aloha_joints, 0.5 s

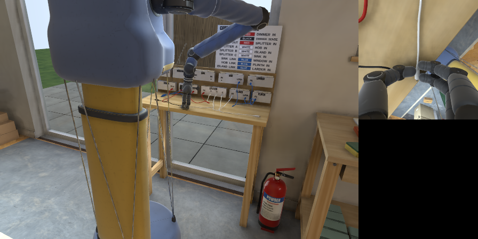R joints 84 34 -126 124 -53 -21 -34, 473 -124 859, -6 10 -99, -90 -44 1, 4, tips 0 -16 159, 15 8 161, -15 12 160. Torso joints 887. Camera -963 -661 1377, 86 34 -37, 38 -93 1
[1.472, 0.600, -2.198, 2.167, -0.925, -0.371, -0.598, 0.02, 0.000, -0.016, 0.159, 0.015, 0.008, 0.161, -0.015, 0.012, 0.160, 0.887]

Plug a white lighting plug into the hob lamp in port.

[1.550, 0.673, -2.159, 2.235, -0.970, -0.323, -0.362, 0.00, 0.000, -0.013, 0.157, 0.015, 0.005, 0.159, -0.015, 0.009, 0.159, 0.887]
